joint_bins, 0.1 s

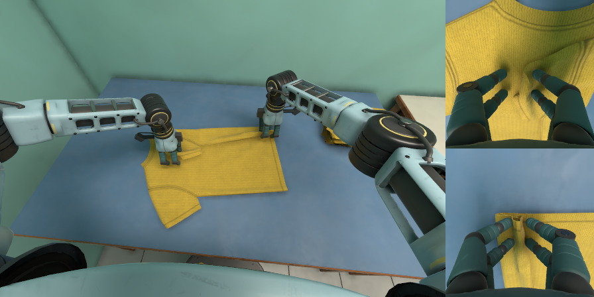R joints 75 11 -91 45 -98 76 27, 596 -117 21, 0 0 -100, -99 -14 0, 18, tips 19 -18 130, 19 16 130, -19 16 130, -19 -17 130. L joints 82 50 -107 101 -100 69 63, 456 216 22, 0 1 -100, 99 14 0, 37, tips 19 26 131, 19 -27 131, -19 -28 131, -19 27 131. Torso joints 702. Base. Head 6 56. Camera 125 8 590, 55 5 -83, 10 -100 0

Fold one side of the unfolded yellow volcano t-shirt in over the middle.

128 127 128 125 128 128 126 0 128 136 122 128 117 117 128 117 117 128 139 117 128 127 128 126 128 128 127 35 128 125 128 128 130 128 128 130 128 128 126 128 128 128 128 128 128 128
